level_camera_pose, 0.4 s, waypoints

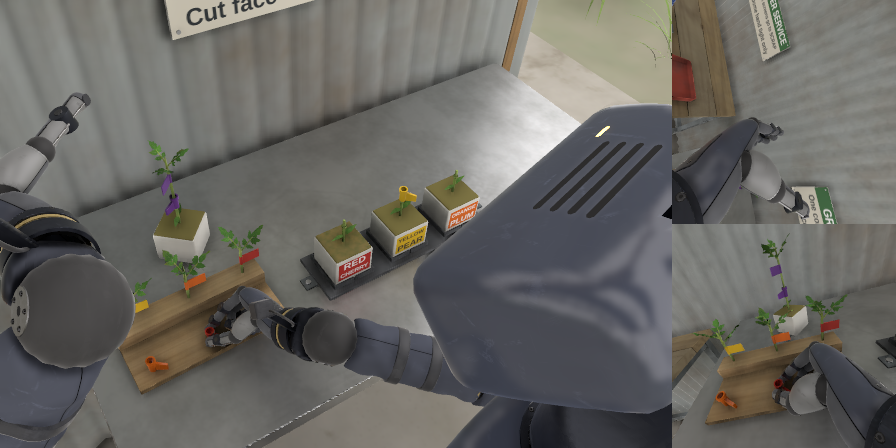R -167 832 545, -76 64 -12, -18 -3 98, 0, tips 15 35 125, 16 57 126, 7 43 74, -10 40 66, -22 39 59. L -262 350 438, 0 -11 99, 93 -38 -4, 96, tips 15 12 123, 21 -106 124, 4 -106 125, -13 -107 122, -28 -104 102. Camera 858, 2 73 68, 100 -2 0
R458708386424564488482497598000t500500500i500500500m500500500r500500500l500500500 L434588360500489599593462496096t500500500i500500500m500500500r500500500l500500500

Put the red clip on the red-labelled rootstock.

R458705386t501515494i502486494m500500495r500500495l501501496 L434587360
